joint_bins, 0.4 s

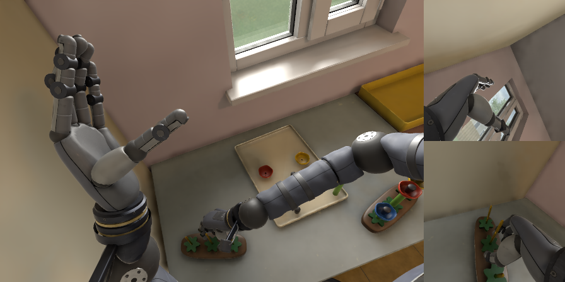R joints 46 5 -94 78 19 -41 76, 431 177 51, -16 32 -93, 89 45 0, 27, tips 16 18 125, 16 74 126, 7 45 64, -10 42 57, -21 41 52. L joints 13 13 6 138 99 -16 29, 401 172 682, 5 -80 60, -71 -45 -55, 96, tips 15 12 123, 21 -106 124, 4 -106 125, -13 -107 122, -28 -104 102. Torso joints 828. Camera 193 171 811, 59 -20 -78, -50 -85 -17

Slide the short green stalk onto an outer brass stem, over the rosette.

146 147 130 164 143 111 129 69 127 128 128 127 129 128 128 128 134 128 128 130 128 126 132 129 129 128 128 127 129 130 255 128 128 128 128 128 128 128 128 128 128 128 128 128 128 128 127
